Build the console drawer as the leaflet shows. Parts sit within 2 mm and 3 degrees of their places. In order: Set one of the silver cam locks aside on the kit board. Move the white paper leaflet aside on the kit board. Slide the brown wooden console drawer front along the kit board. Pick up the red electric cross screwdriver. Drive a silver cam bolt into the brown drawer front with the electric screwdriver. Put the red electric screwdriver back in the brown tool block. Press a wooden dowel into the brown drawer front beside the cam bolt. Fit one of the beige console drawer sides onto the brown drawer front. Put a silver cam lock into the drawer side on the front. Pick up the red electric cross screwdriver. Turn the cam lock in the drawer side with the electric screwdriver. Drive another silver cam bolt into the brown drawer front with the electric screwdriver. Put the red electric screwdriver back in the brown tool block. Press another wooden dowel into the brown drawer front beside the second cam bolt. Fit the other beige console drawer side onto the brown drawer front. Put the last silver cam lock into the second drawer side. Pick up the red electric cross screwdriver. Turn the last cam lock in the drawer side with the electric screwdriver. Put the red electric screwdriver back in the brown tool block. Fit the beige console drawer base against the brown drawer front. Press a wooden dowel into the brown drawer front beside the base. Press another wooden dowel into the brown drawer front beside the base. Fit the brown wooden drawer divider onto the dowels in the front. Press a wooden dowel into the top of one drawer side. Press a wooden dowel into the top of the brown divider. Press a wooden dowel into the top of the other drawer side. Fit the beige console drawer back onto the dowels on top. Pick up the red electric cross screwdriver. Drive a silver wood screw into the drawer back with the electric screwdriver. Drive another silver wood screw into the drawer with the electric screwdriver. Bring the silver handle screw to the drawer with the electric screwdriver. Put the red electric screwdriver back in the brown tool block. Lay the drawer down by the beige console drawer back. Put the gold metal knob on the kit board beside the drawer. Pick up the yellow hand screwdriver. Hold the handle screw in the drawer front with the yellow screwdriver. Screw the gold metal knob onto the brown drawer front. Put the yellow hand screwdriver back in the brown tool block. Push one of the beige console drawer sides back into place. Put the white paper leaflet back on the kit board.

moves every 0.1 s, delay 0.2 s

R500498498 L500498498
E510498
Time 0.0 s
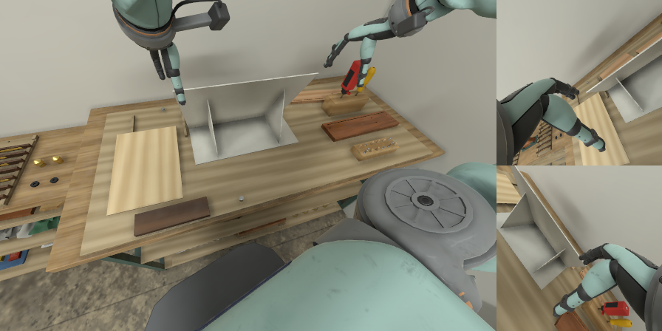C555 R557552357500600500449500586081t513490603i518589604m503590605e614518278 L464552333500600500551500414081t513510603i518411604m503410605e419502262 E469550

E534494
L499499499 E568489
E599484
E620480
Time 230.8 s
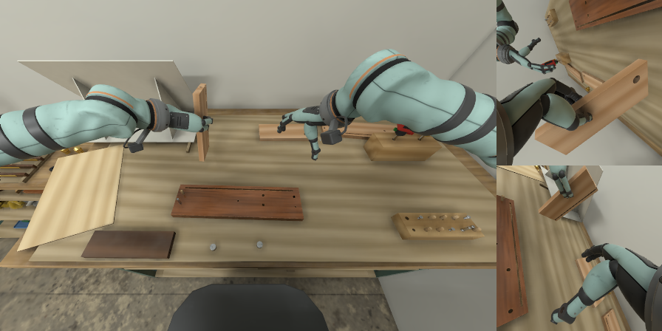C552 R527577329500600500443500582081t513483599i518596600m503597601e609551287 L465576349507551586402487516009t515471604i519450605m504450606e378548277 E500542

R500498499 L500497499t501473487i501519491
R500493498e500489498 L501492499i497516493e501494501
R500484497501500500500e501476495 L501483498501500500500e502487499
R500476497e500469493 L500475497i501519491e502482497
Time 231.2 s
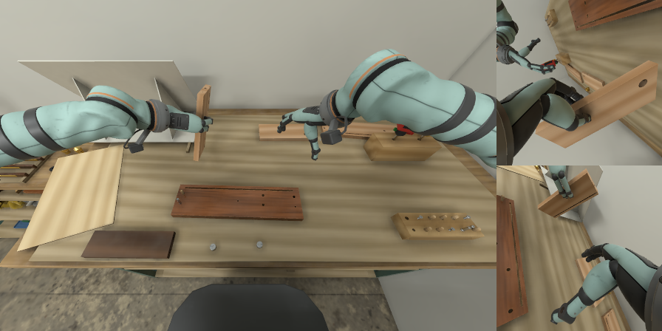C552 R527577329500600500443500582081t513483599i518596600m503597601e609551287 L465576349507551586402487516009t512471604i519450605m504450606e378548277 E500542

R500472497e499468493 L500471496e503480497
R500475498e498473494 L500475497e504481497
R501478499e498475494 L500478499e504481498
R501480500e498476495 L501480500e504482498
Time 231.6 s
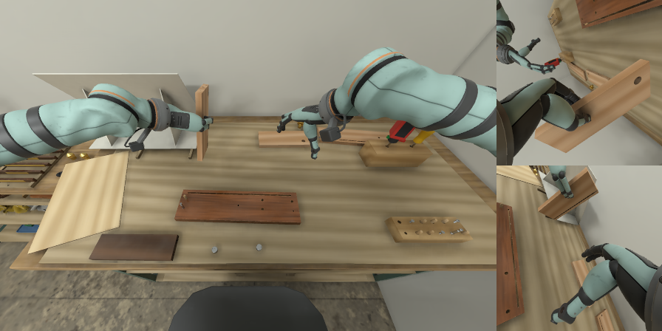C550 R527575332500600501443499582081t513483599i518596600m503597601e610545288 L465574352507550586402487516009t512471604i515450604m503450606e379548279 E500542

R500480500e498477496 L501480500e504482498
R500481500e497477496 L500480500e503483498
R500483500e498479496 L500483499e503485498
R500490499500500500500e498484497 L500490499e503489499
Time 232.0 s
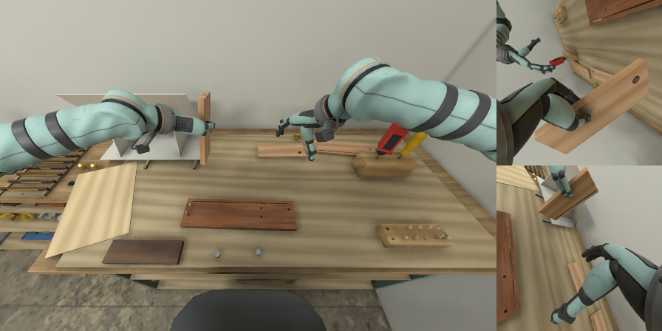C548 R527576338500600501443499582081t513483599i518596600m503597601e609544291 L465575358507550586402487516009t512471604i515450604m503450606e380550283 E500542

R500497499e499493499 Le504497501
hold
L500499500500500500500
R500497499500500500500
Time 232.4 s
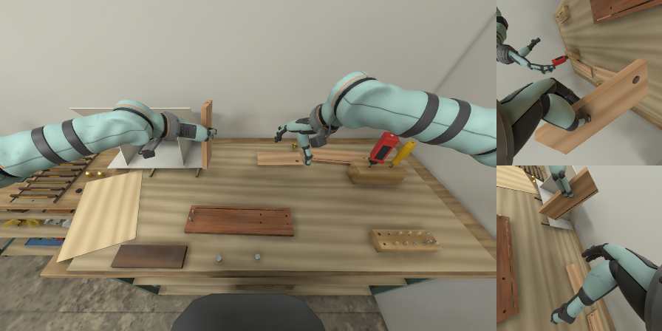C546 R527580342500600501443500582081t513483599i518596600m503597601e608545293 L465579362507550586402487516009t512471604i515450604m503450606e381553286 E500542

hold
R501497498 B498501500
B489504500
B476509500
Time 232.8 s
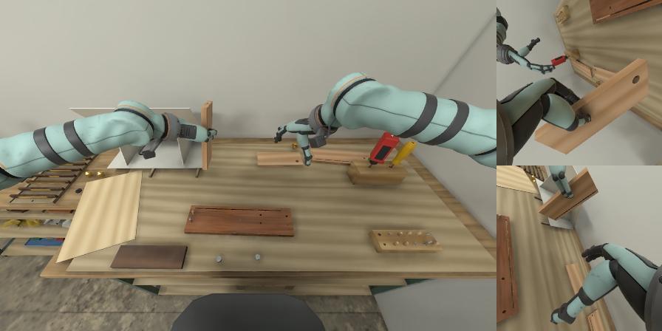C546 R527580341500600500443500582081t513483599i518596600m503597601e608545292 L465580362507551586402487516009t512471604i515450604m503450606e381553286 E500542

B463513500
R496494491 B453517500
B447519500
B445520500
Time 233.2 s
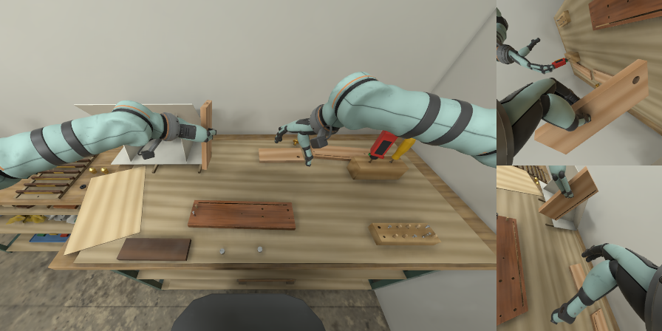C547 R527580340500600500443500582081t513483599i518596600m503597601e607544286 L465580360507551586402487516009t512471604i515450604m503450606e379553280 E500542

B448519500
B455516500
B466512500
L503499503 B479508500
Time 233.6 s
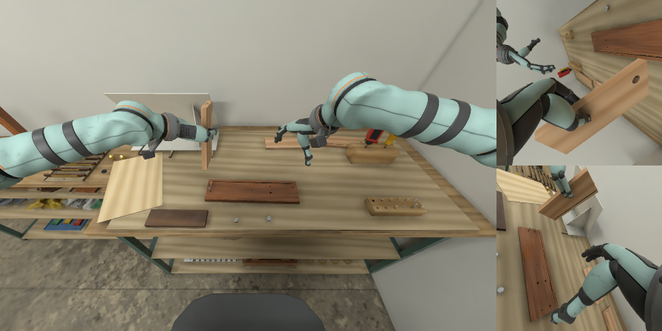C546 R527580342500600501443499582081t513483599i518596600m503597601e609545294 L465579362507550586402487516009t512471604i515450604m503450606e382553288 E500542

Lt501473487 B492504500
hold
hold
hold
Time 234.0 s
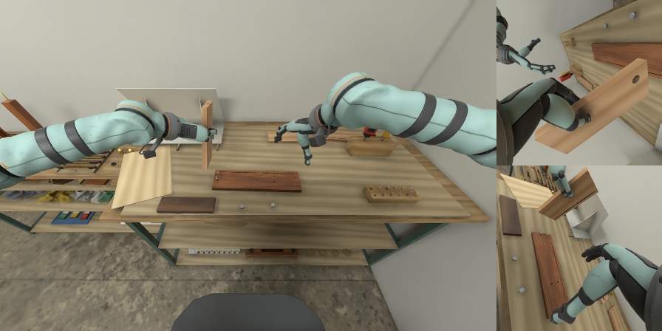C546 R527580343500600501443499582081t513483599i518596600m503597601e609546295 L466579363507550586402487516009t512471604i515450604m503450606e382554289 E500542

hold
hold
hold
hold
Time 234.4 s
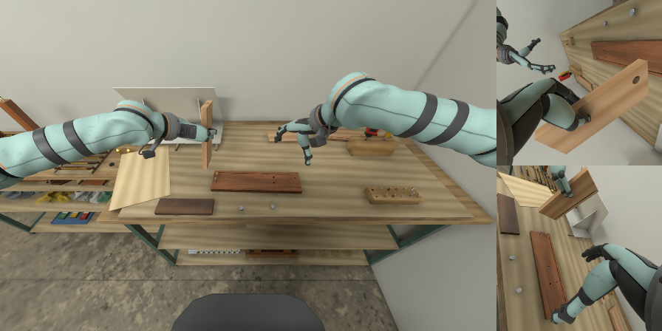C546 R527580341500600500443500582081t513483599i518596600m503597601e608545291 L465579361507551586402487516009t512471604i515450604m503450606e381553285 E500542

hold
hold
L501508499
L501517498t500474487m500511494
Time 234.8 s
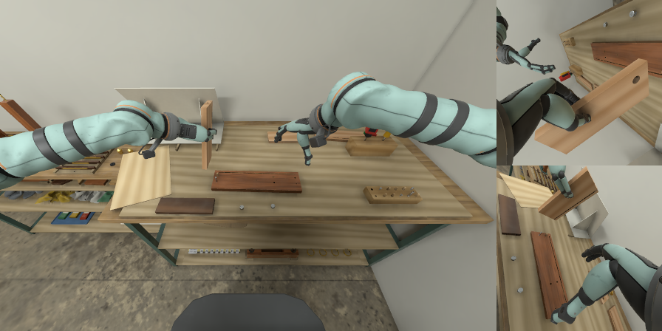C546 R527580342500600500443500582081t513483599i518596600m503597601e608545293 L465579362507550586402487516009t512471604i515450604m503450606e381553286 E500542

L500523498
L500525499
L501523500m502509496
L501521499
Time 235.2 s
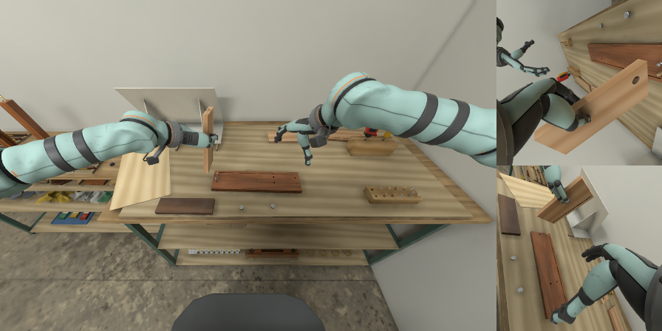C546 R527580342500600500443500582081t513483599i518596600m503597601e608545293 L465588362507550586402487516009t511472604i515450604m501451605e381559286 E500542

L501517498
L500512498
L500506498m501511495
hold
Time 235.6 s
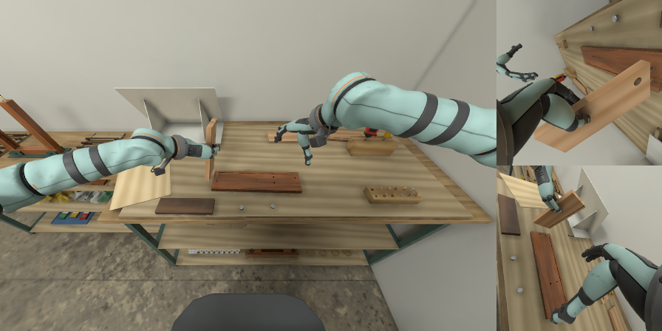C546 R527580342500600500443500582081t513483599i518596600m503597601e608545292 L466596362507550586402487516009t511472604i515450604m503450606e382564286 E500542

hold
hold
L500499498502499498500
L500501498504499497500
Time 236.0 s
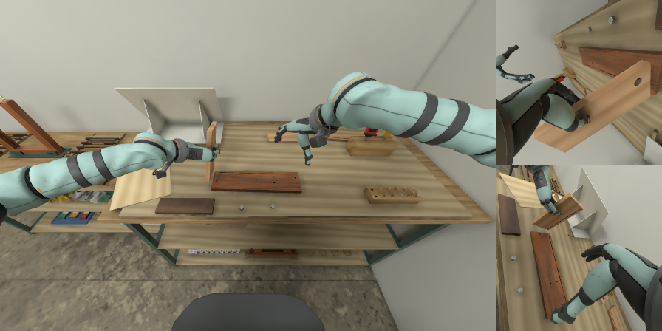C546 R527580342500600500443500582081t513483599i518596600m503597601e608545292 L465599362507550586402487516009t511472604i515451604m503450606e382565286 E500542

L500501499505500497500
L500501499505500496500
L500502498505499496500
L500502498505499496500
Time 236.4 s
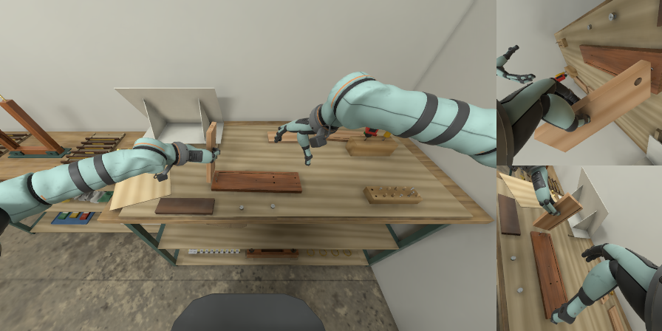C546 R527580342500600500443500582081t513483599i518596600m503597601e608545292 L466599362509546588402490515009t511472604i515451604m503450606e382569284 E500542

L500501498505500496500
L500501498505500497500
L500502498505499497500
L500502499505499496500
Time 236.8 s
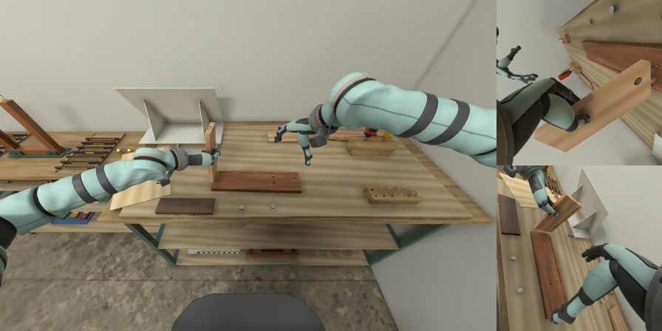C546 R527580342500600500443500582081t513483599i518596600m503597601e608545292 L465601362511538592401495514009t511472604i515451604m503450606e381577280 E500542

L500501499505499496500
L500501498505499497500
L500500498503500498500
hold
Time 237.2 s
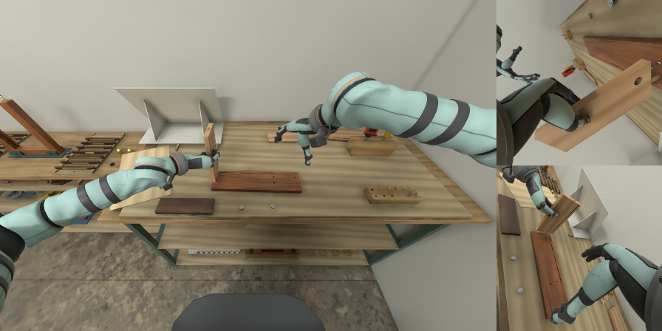C546 R527580342500600500443500582081t513483599i518596600m503597601e608545293 L465602362511531594401500512009t511472604i515451604m503450606e382585276 E500542

hold
L500498499502500499500
hold
L500499498502500500500
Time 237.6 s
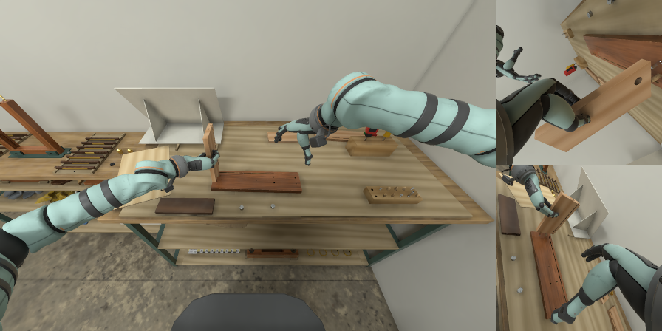C546 R527580342500600500443500582081t513483599i518596600m503597601e608545293 L465602362512530595401501512009t511472604i515451604m503450606e382585276 E500542

L501499498501500500500
hold
hold
hold
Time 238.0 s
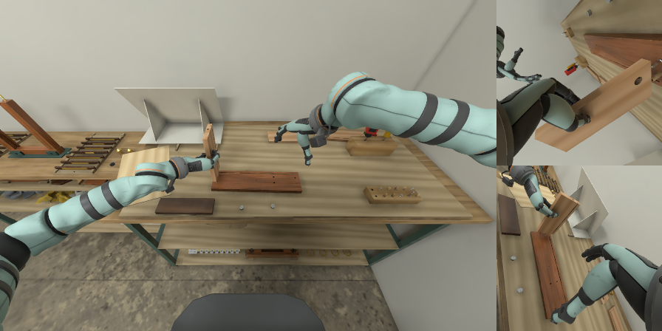C546 R527580342500600500443500582081t513483599i518596600m503597601e608545293 L465603362512527595401502512009t511472604i515451604m503450606e383587275 E500542

L500499499
L500500498
L500501498
L500501499
L500501499
